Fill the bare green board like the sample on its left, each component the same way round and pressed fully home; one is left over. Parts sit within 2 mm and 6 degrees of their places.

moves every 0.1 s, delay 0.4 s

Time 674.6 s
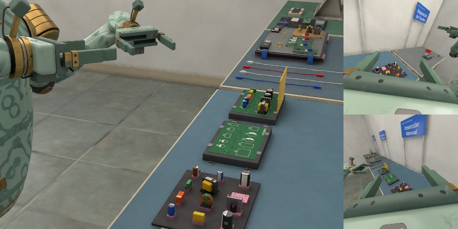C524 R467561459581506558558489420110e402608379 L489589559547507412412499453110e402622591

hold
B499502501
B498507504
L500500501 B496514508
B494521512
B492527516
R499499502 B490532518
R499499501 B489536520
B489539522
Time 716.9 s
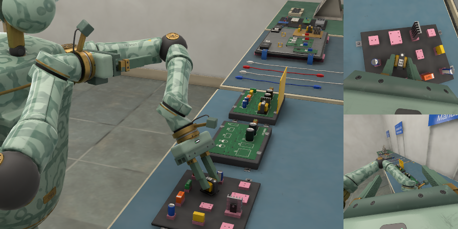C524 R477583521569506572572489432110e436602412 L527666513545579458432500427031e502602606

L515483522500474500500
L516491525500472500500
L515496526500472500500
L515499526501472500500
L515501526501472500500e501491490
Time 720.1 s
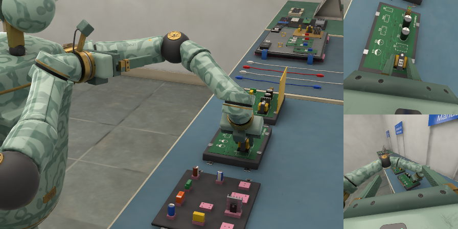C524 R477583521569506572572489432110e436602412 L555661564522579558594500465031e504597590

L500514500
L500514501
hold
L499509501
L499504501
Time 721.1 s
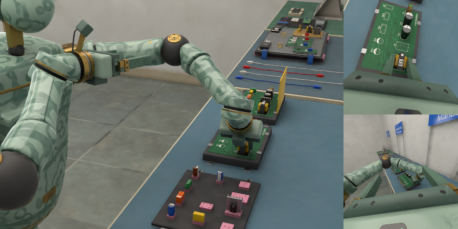C524 R477583521569506572572489432110e436602412 L555663564522578558594499466031e504598589

hold
L500497500499500500510
L499497500499500500508
L499498500
hold
L499497499
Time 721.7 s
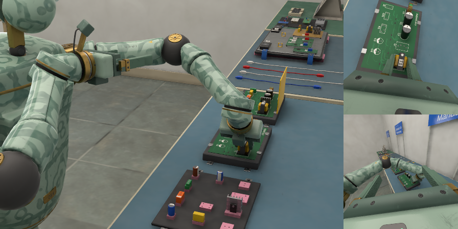C524 R477583521569506572572489432110e436602412 L555663564522578558594499466031e504598589

L498491497
L497483494
L496476491
L496474486500507500500
L497478479501519501500
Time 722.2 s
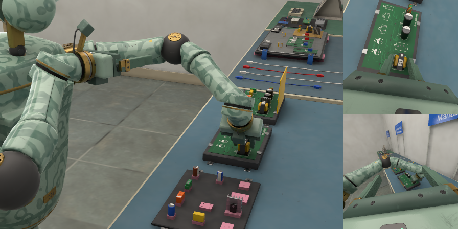C524 R477583521569506572572490432110e436602412 L555662564522579557594499465039e504598590

L498486475501529500513
L500494474500534500500
L500500475500535500500
L500502474500535500500
L499501473500536500500
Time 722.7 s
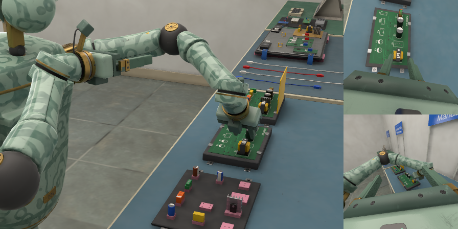C524 R477583521569506572572489432110e436602412 L554650556532579553586500449039e503590588

L498501473500536500500
L497501474500535499500
L497501473499535499500
L497502473499536500500
L496502473500536500500
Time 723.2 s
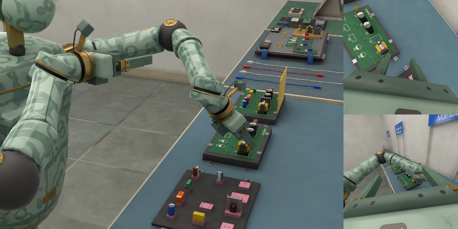C524 R477583521569506572572489432110e436602412 L553650542558578523537500407052e502590596

L495501473500536500500
L494501473499536500500e498508512
L493501474499535500500
L493502474499535500500
L493501474499536500500
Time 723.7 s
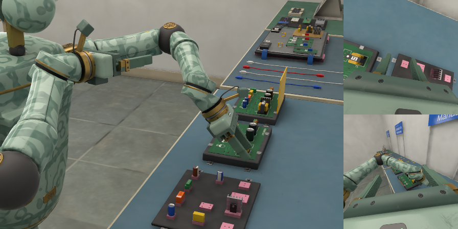C524 R477583521569506572572489432110e436602412 L551651527561578483472501404052e501594605

L492501475499536500500
L491502476499535500500
L491502476499535500500
L491502476499536500500
L491502477500536500500
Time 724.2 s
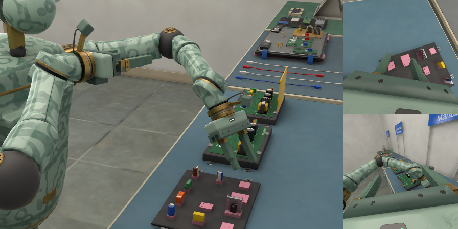C524 R477583521569506572572489432110e436602412 L547652513537577449419501442052e501599608

L490503478499535500500
L489504480499532500500
L491507484499525499500
L494508488499515499500
L497507494500507499500
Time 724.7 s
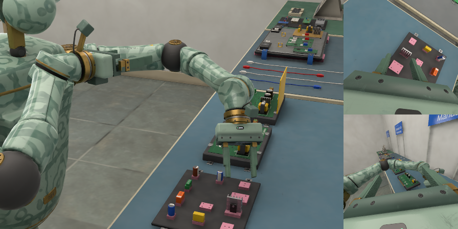C524 R477583521569506572572489432110e436602412 L543653500498577436400500503052e504606598

L499503498
hold
L499500500500500500500
hold
hold
